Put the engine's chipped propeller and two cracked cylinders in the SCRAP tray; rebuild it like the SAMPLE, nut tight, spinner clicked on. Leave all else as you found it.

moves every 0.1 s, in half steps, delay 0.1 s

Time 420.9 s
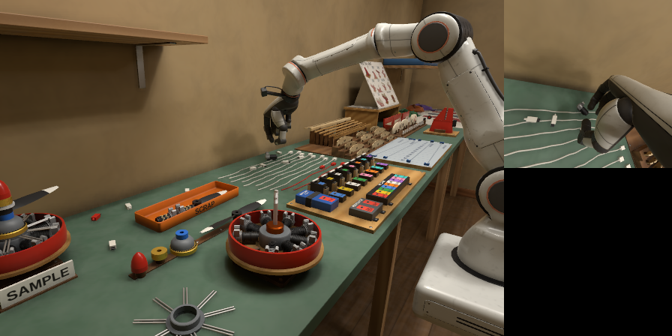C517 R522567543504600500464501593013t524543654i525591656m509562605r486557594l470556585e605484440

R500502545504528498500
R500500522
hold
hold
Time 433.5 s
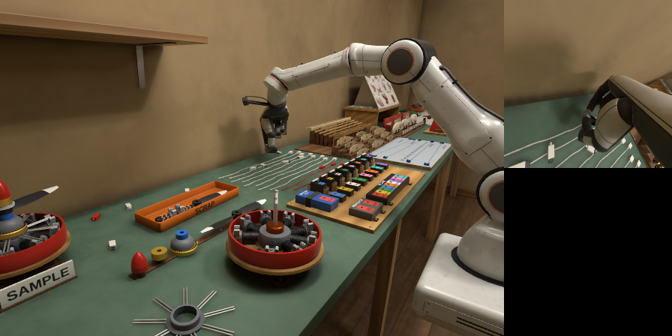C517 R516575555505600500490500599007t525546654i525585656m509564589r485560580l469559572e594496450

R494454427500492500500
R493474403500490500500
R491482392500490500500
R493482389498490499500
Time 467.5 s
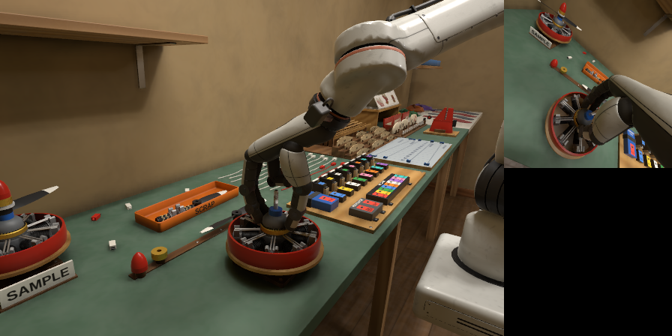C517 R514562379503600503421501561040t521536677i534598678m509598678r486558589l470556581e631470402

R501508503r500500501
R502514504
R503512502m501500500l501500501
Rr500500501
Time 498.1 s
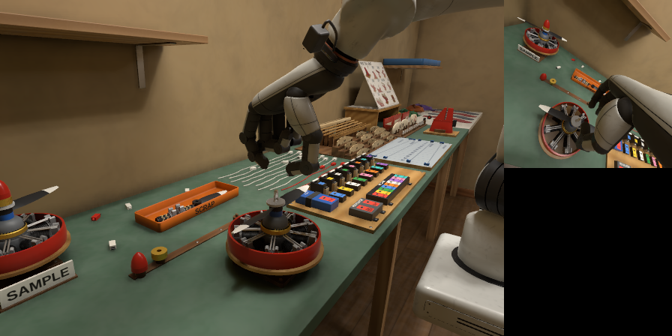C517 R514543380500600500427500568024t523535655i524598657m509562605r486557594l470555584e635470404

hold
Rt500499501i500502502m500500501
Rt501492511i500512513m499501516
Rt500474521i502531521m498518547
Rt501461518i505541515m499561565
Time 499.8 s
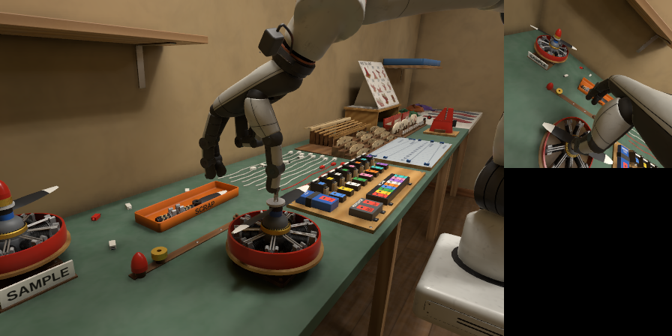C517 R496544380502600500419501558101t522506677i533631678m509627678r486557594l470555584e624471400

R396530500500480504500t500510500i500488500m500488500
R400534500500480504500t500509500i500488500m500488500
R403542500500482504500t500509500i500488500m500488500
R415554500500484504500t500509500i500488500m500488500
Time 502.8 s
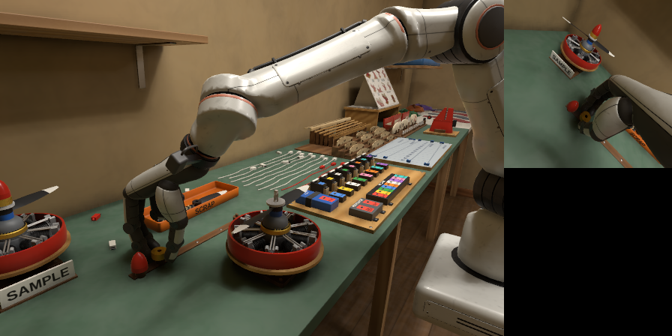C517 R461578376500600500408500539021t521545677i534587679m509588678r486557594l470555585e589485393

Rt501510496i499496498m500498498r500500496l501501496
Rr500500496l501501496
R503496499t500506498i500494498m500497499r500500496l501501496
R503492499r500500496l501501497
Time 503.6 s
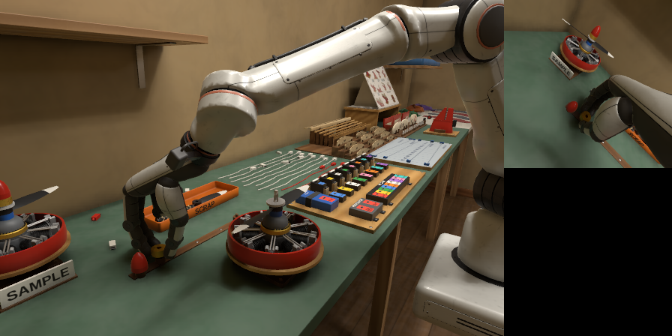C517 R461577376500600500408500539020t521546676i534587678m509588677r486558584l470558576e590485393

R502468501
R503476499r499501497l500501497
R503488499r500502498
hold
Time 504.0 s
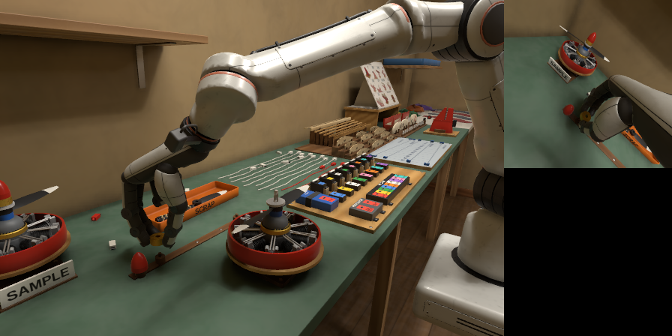C517 R461571376500600500408500539020t521546676i534587678m509588677r486559581l469559574e591484393

hold
R528480504500498500500
R558460506500496500500
R577444509500496500500t502508498m500497499r499501500
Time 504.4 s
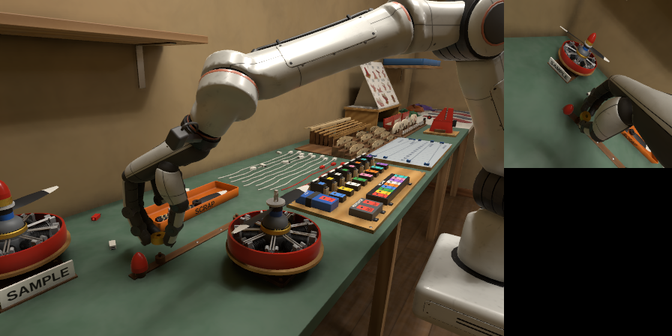C517 R463570376500600500408500538020t521547676i534587678m509588677r486560579l469559572e593482394

R582444510500496500500t502509498i499495499m500496499
R583444508500494500500t502510497i499494498
R586442507501494498500t501511497m499496498
R584442509500494496500i499493498m499495498
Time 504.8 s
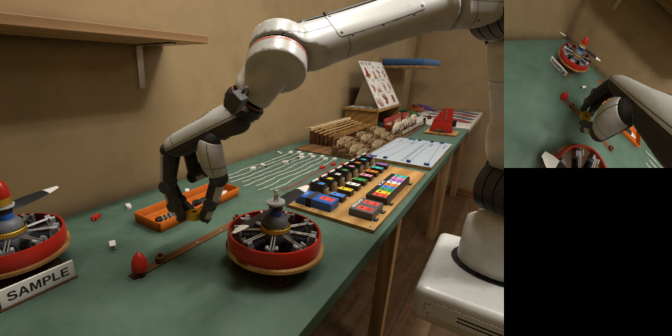C517 R480558378498600500406499535019t522547676i534587678m509587677r485561579l469559572e611474398

R584442509499494497500
R586440510499494497500
R586442510499494497500
R580446508
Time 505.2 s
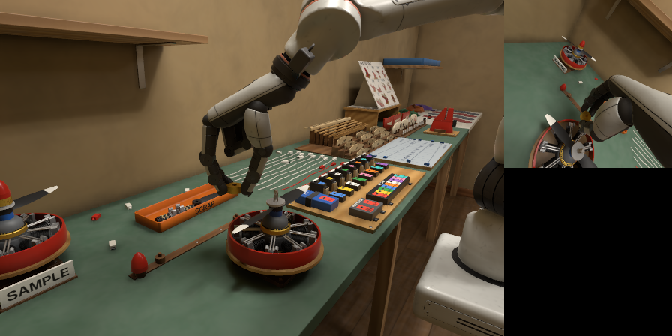C517 R498546380499600500405499531019t522547676i534587678m508587677r485561579l469559572e630470403

R569456506500496496500
R552482505
R533508504499496497500
R517514504
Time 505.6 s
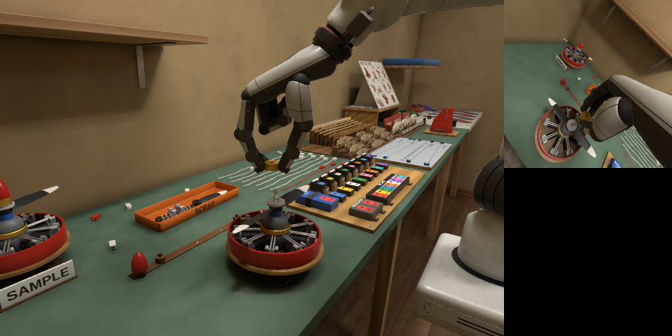C517 R513538382499600500404499528019t522547676i534587678m508587677r485561579l469559572e645470407

R505504503501500498500t501509498i499494499m500497499
Rt501507499i499495499
hold
hold
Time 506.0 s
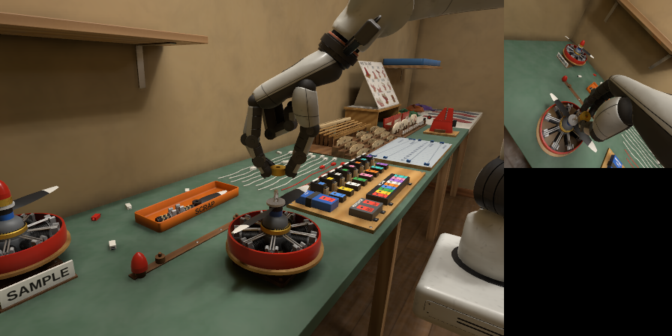C517 R514540382500600500404500527019t522547676i534587678m508587677r485561579l469559572e646470407

hold
hold
hold
R501512491
R499524483
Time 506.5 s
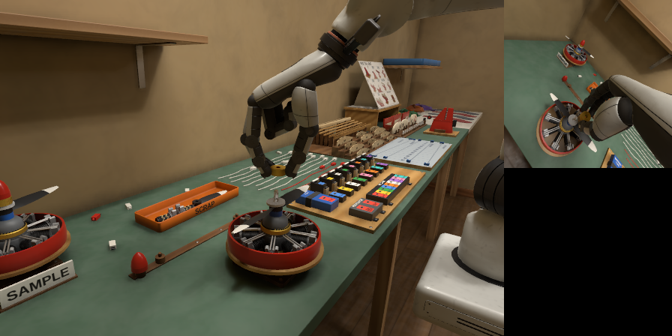C517 R514540382500600500404500527019t522546677i534587678m508587677r485561579l469559572e646470407

R497526486
R500522496
R502520501
R502516501
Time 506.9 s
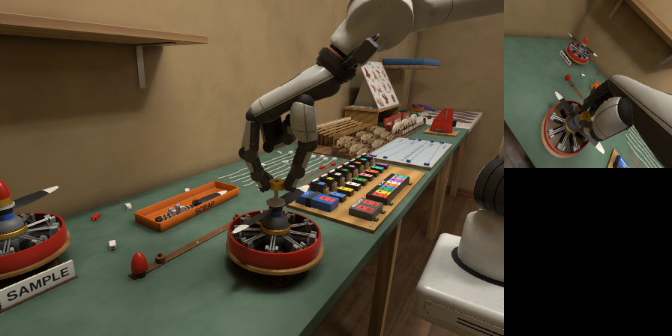C517 R514546379500600500404500527019t522546677i534587678m508587677r485561579l469559572e644470407

R502508501
hold
hold
R502508501
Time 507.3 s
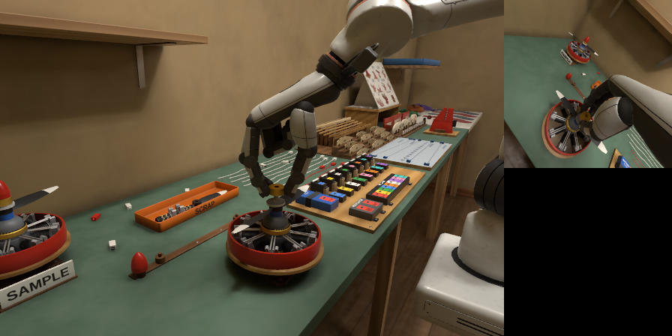C517 R514548379500600500404500527019t522546677i534587678m508587677r485561579l469559572e644470407

R502518501
R502514501
hold
Rt501509497
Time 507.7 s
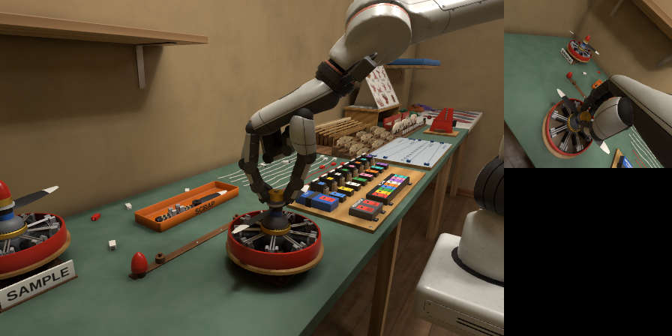C517 R514551379500600500404500527019t522547676i534587678m508587677r485561579l469559572e643470407

Rt501507498
Rt501505499i499496499m500498499
Rt500502500i500499500m500499500
Rt500499500i500501500m500501500
Rt500499500i500501500m500501500
Rt500498500i500502500m500502500
Rt500498500i500502500m500503500
Rt500494500i500506500m500506500r500499502l500499502
Rt500492500i500508500m500508500r501496505
Rm500505501r500497509l501497507
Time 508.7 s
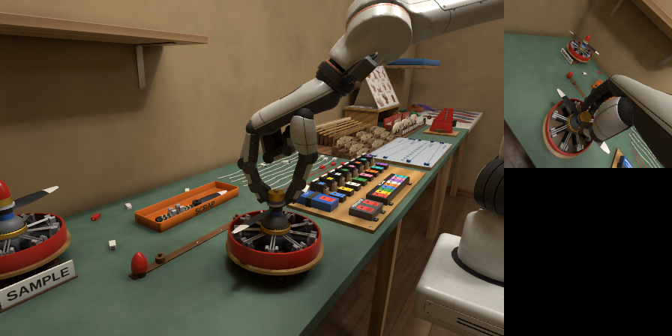C517 R514550379500600500404500527028t521542677i534591678m509592677r485560580l469559572e643470407

Rr500499506l501499504
Rr500500504l501498507
Rr500500503l501499506
R501498503r500500503l501499505
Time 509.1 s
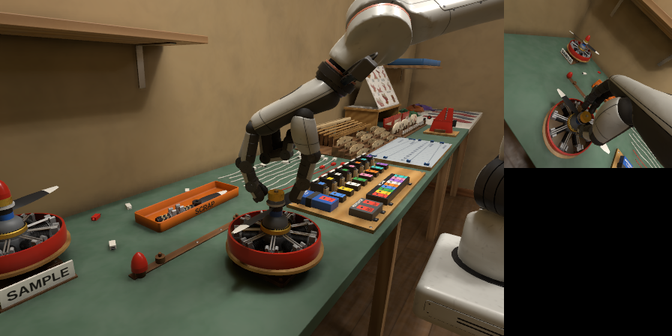C517 R514550379500600500404500527040t521536677i534597679m509597678r486557588l469556579e643470407

R486496507r500500503
R470494509r500500503
R469496497
R475498484
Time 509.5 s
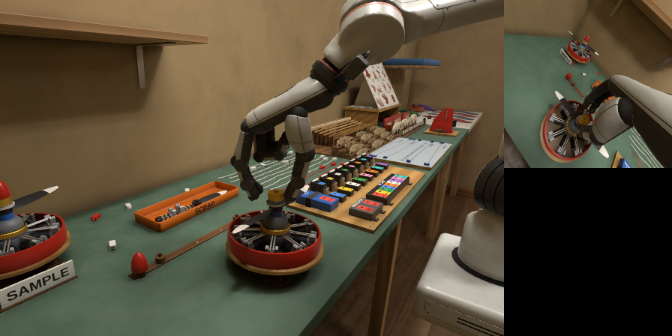C517 R511550380500600500404500527042t521534677i534597679m509597678r486557593l470555584e641470406

R471498486t502507499
R462498497t502510498
R456498510t500512498
R457500522t498512498
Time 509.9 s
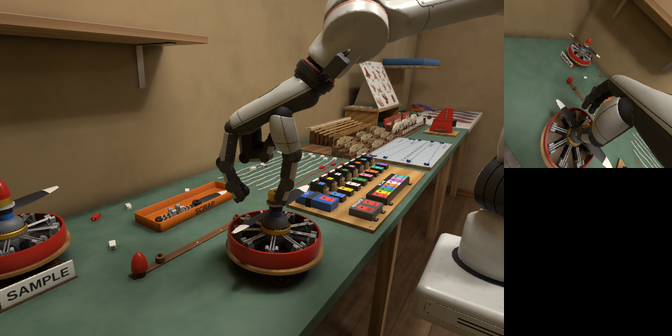C517 R506550377501600500404501527048t523528678i534597679m509597678r486557593l470555584e634470404

R481500545t497506499
R510498559t499499500
R535496539t499496501
R546496506t500496501
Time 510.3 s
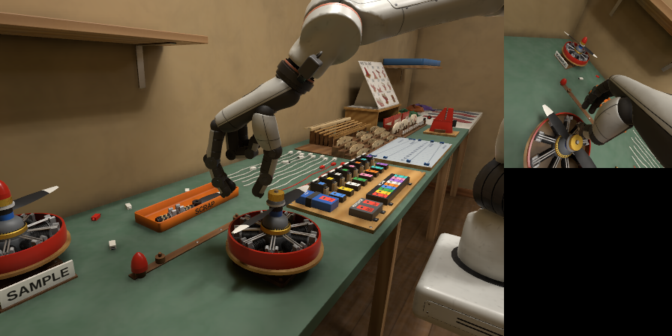C517 R500550385501600500404501527036t522540676i534597679m509597678r486557594l470555584e632470403

R545498486
R537500479t501496501
R526500471t504493501
R513500465t507492502
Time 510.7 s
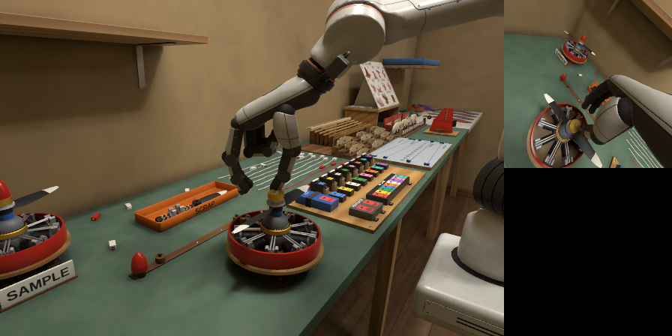C517 R508550385500600500404499527035t516541675i534597679m509597678r486557594l470555584e640470405

R496500462t510495501
R482500469t511501500
R469500482t508506500
R463498495t504508499
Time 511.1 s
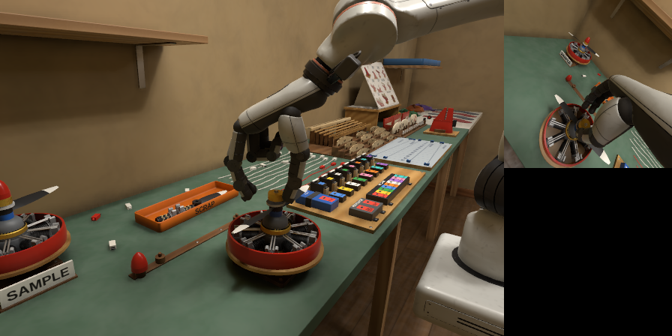C517 R508550378500600500404500527049t522528678i534597679m509597678r486557594l470555584e638470405

R457498508t500508499
R461500520t498506499
R483500541t496502500
R511498557t496500500
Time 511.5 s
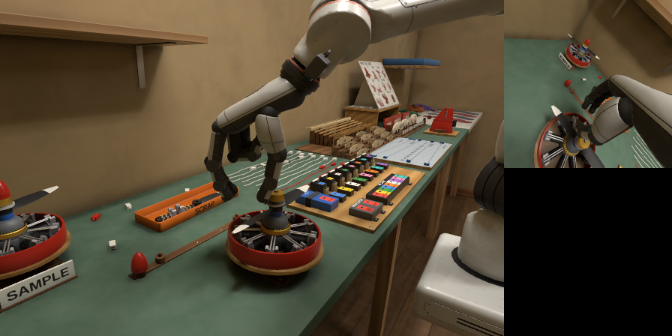C517 R499550379501600500404501527040t526537677i534597679m509597678r486557594l470555584e630470403

R535496539t497499500
R545496507
R545498486t499499500
R538500477
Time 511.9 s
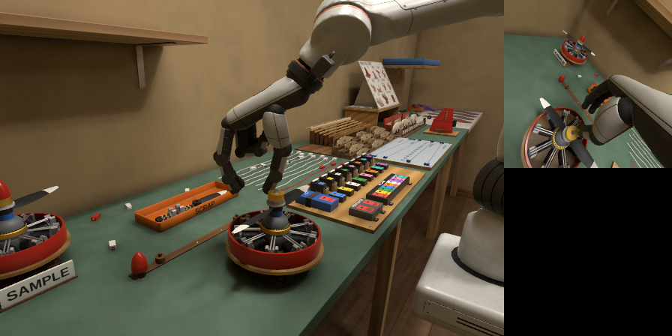C517 R503550387500600500404500527038t522538676i534597679m509597678r486557594l470555584e637470405

R526500471t503493502
R511500464t507492502
R495500463t510495501
R482500469t511501500
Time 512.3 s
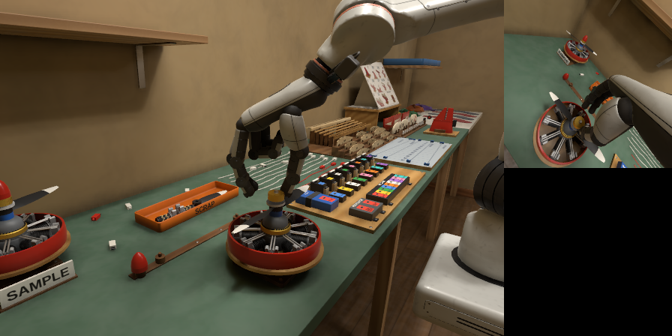C517 R509550383500600500404500527042t514534677i534597679m509597678r486557594l470555584e641470406

R470500481t508506500
R463500495t504509499
R457498508t501508499
R458498521t498507499
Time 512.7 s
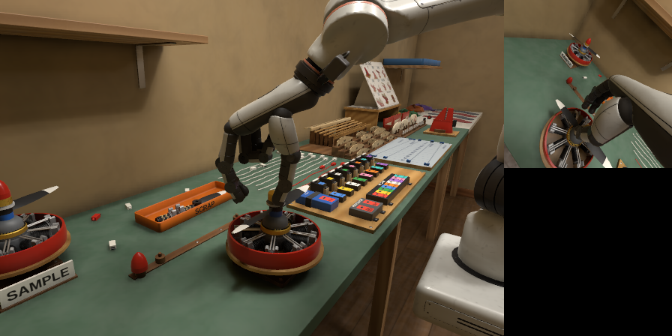C517 R504550377501600500404500527045t527531678i534597679m509597678r486557594l470555584e634470404

R480498542t496503499
R511498557t496500500
R536498537t497498500
R546498506t498498500
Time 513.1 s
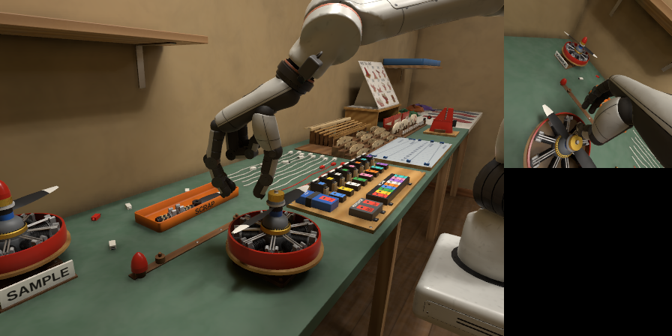C517 R500550385501600500404501527039t523538676i534597679m509597678r486557594l470555584e632470403

R544498488
R537500479
R527500470t503493502
R515500465t506492502
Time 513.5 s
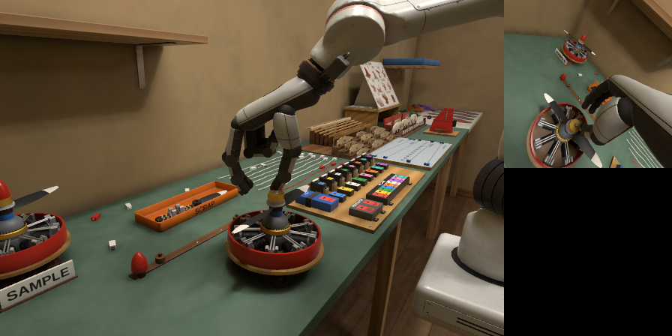C517 R508550385500600500404500527035t516541675i534597679m509597678r486557594l470555584e640470405

R519500470t509496502
R527500480t509501501
R521498492t504503500
Rt499503499
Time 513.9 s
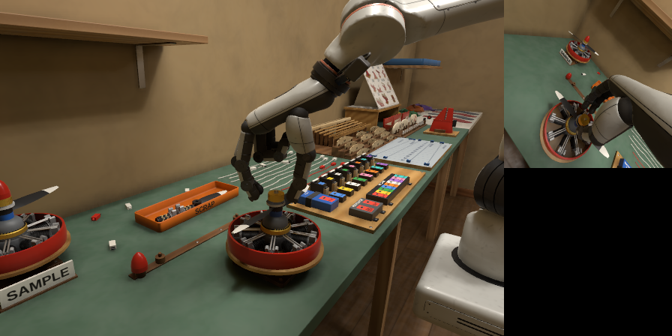C517 R512550380500600500404500527044t522532678i534597679m509597678r486557594l470555584e643470406

R502498501
Rt498501499
R499498502
R487500506
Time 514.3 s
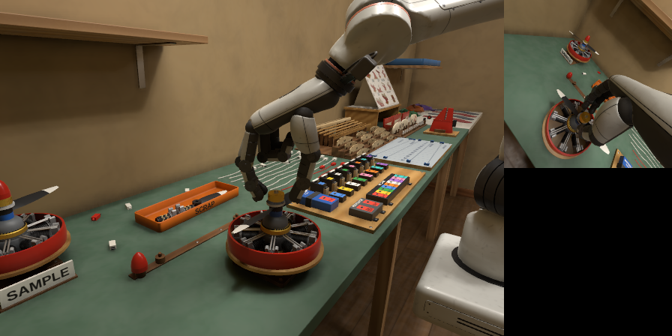C517 R514550379500600500404500527041t522535677i534597679m509597678r486557594l470555584e643470407

R471500508
R471500498
R476498485
R471500486t501508500
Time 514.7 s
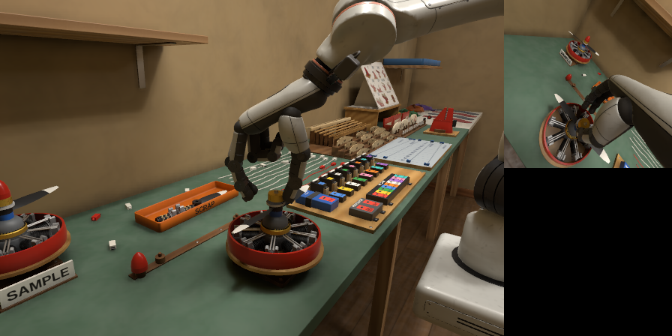C517 R509550379501600500404501527048t520528677i534597679m509597678r486557594l470555584e639470405

R462500497t501510499
R456500510t500512499
R457498522t497512498
R484498544t497506499
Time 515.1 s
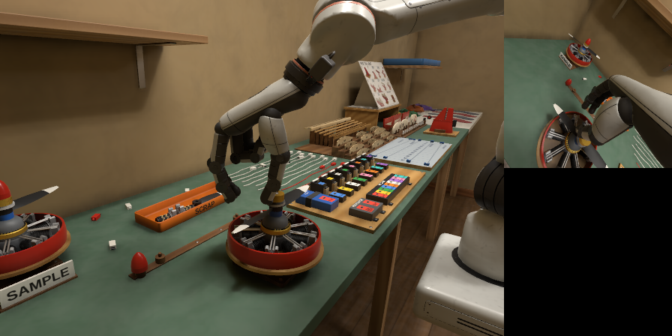C517 R500550378501600500404501528039t523537677i534597679m509597678r486557594l470555584e632470403

R510498559t499499500
R535498539t500496501
R546498506
R545498486t500497500
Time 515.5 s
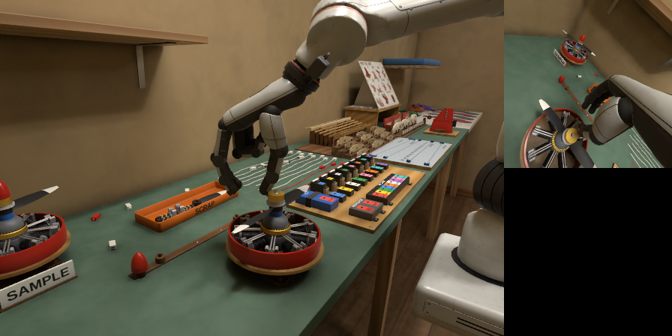C517 R502550387500600500404500527038t521538676i534598679m509597678r486557594l470555584e634470404

R537498479
R526500471t504493501
R513498465t507492502
R495500463t510496501
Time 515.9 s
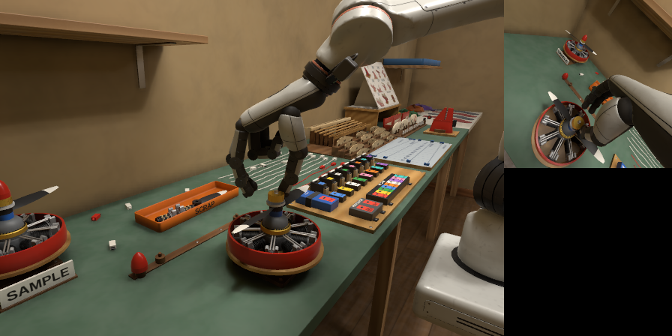C517 R510550383500600500404500527042t514534676i534597679m509597678r486557594l470555584e641470406

R482500469t510501500
R470500481t508506500
R463498495t504508499
R457498508t501508499
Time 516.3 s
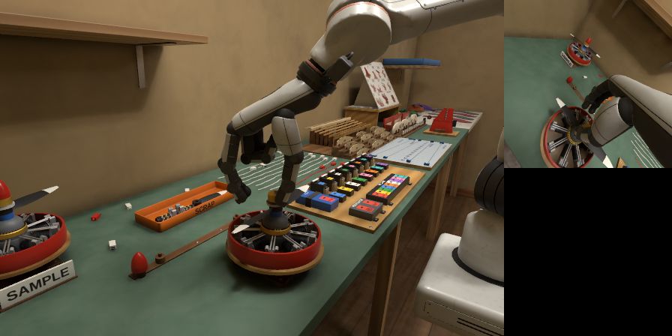C517 R505550377500600500404500527046t526530677i534598679m509597678r486557594l470555584e636470404

R458498521t498507499
R483500541t496503500
R511498557t496500500
R535498539t497498500
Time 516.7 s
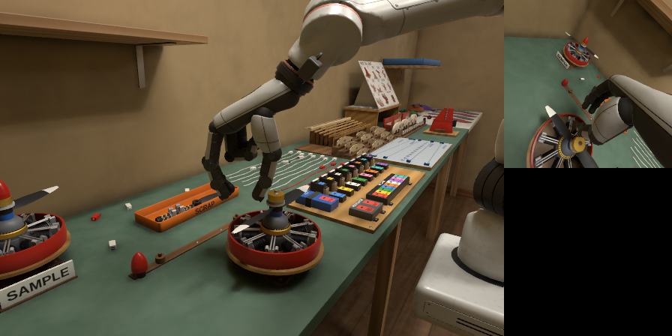C517 R499551382501600500404501527038t525538676i534598679m509597678r486557594l470555584e630470403

R546498506
R545498486t499499500
R537500479t501495501
R526500471t503493502
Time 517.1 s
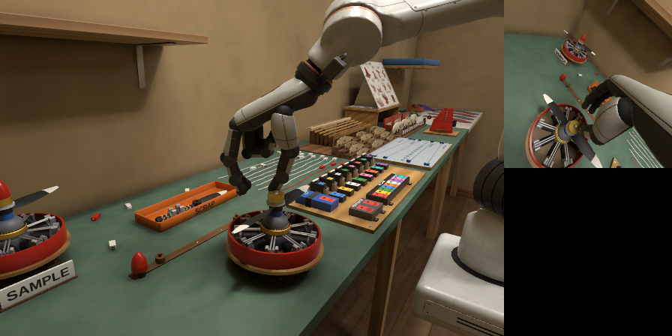C517 R507550386500600500404499527035t517542675i534598679m509597678r486557594l470555584e639470405

R514500464t506492502
R496500462t509496501
R482498469t510501500
R469498482t508505500
